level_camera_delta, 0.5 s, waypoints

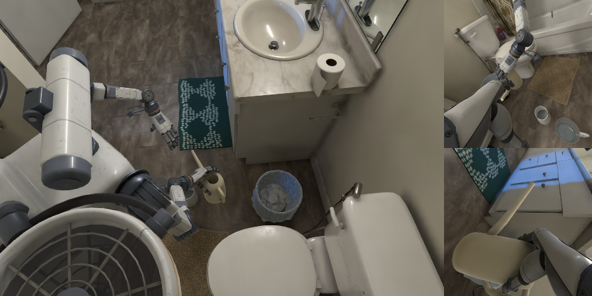R -84 1168 476, 69 71 -14, 19 0 98, 93, tips 14 -9 124, 22 100 126, 4 98 126, -12 97 122, -28 95 107. L -320 1064 656, -14 98 -16, -74 0 67, 96, tips 14 27 114, 21 -121 114, 4 -122 115, -13 -122 112, -28 -118 91. Camera 1645, -2 87 49, 100 3 0

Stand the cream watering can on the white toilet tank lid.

R567395484500507500485t498527503i498489502m500490499r501496500l500501500 L500500500500500500499t501500500i500500500m500500500r500500500l500500500
